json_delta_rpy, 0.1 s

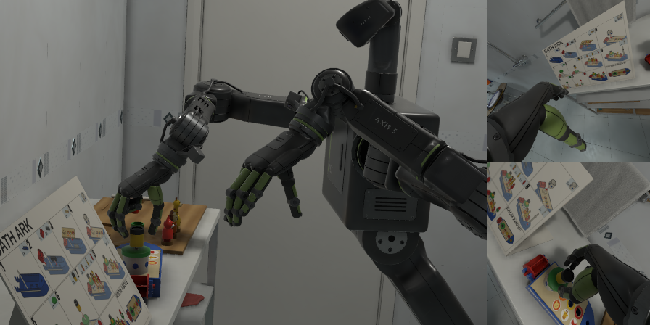R 506 64 131, 0 0 -100, 95 30 0, 43, tips 15 18 124, 24 75 125, 6 76 125, -10 40 60, -21 40 53. L 296 401 267, 0 0 -100, -94 -35 0, 96, tips 15 12 123, 21 -106 124, 4 -106 125, -13 -107 122, -28 -104 102. Base. Camera 456 1646 613, -10 -97 -21, -99 8 6

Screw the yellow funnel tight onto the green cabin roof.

{"right": {"position": {"x": 0.3, "y": -0.4, "z": 0.5}, "rotation": {"roll": 0.3, "pitch": -0.2, "yaw": 8.8}, "ring": {"ring_x": 0.1, "ring_y": 0.1, "ring_z": 1.6}, "little": {"little_x": 0.6, "little_y": 0.0, "little_z": 1.7}}}
